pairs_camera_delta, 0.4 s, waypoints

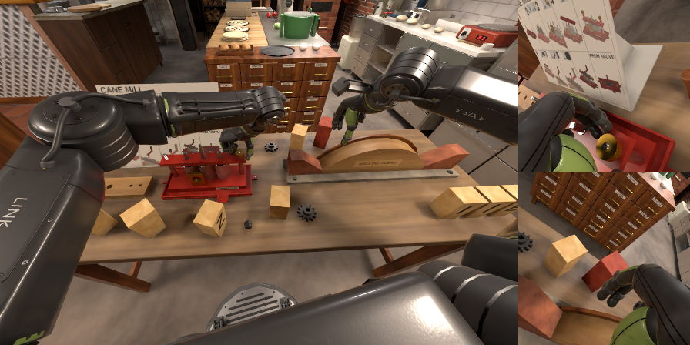R 245 -118 516, 0 66 76, 3 -75 66, 56, tips 15 11 124, 24 83 126, 6 82 125, -10 40 66, -21 39 59. L -61 -63 561, 1 66 75, 85 40 -35, 44, tips 15 -17 124, 24 -76 125, 6 -76 125, -10 -40 66, -21 -39 59. Base. Camera 1317, 0 -65 -76

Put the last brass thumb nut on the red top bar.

R: position x=+0 y=+0 z=+0 grip=-1 thumb thumb_x=+0 thumb_y=+0 thumb_z=+0 index index_x=+0 index_y=+0 index_z=+0 middle middle_x=+0 middle_y=+0 middle_z=+0 ring ring_x=+0 ring_y=+0 ring_z=-1 little little_x=-1 little_y=+0 little_z=+0 | L: position x=+0 y=+0 z=+0 grip=-12 thumb thumb_x=+0 thumb_y=-5 thumb_z=+0 index index_x=+0 index_y=+7 index_z=+0 middle middle_x=+0 middle_y=+8 middle_z=+0 ring ring_x=+0 ring_y=+0 ring_z=+0 little little_x=+0 little_y=+0 little_z=+0 | base forward=+0 left=+0 turn_left=+0.0
